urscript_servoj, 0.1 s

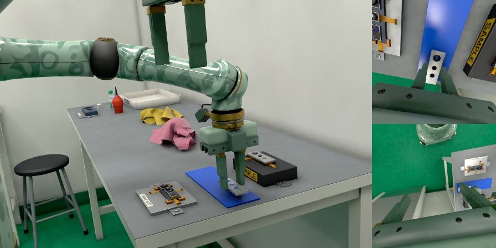R joints 136 33 -96 111 -95 113 -140, 408 -113 313, 0 0 -100, 0 100 0, 110. L joints 96 12 -100 68 117 -92 -9, 575 55 34, 0 -1 -100, 100 -6 0, 27. Torso joints 261. Camera 203 -592 344, 39 89 -23, 90 -42 -10
servoj([2.3725, 0.5746, -1.6804, 1.9305, -1.6561, 1.9639, -2.4468]) # right
rq_move(0) # right
servoj([1.6700, 0.2035, -1.7512, 1.1889, 2.0457, -1.6081, -0.1560]) # left
rq_move(191) # left
set_torso([0.261])

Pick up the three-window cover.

servoj([2.3726, 0.5732, -1.6801, 1.9302, -1.6560, 1.9639, -2.4457]) # right
servoj([1.7018, 0.2800, -1.7594, 1.3336, 2.0521, -1.6146, -0.0871]) # left
rq_move(211) # left
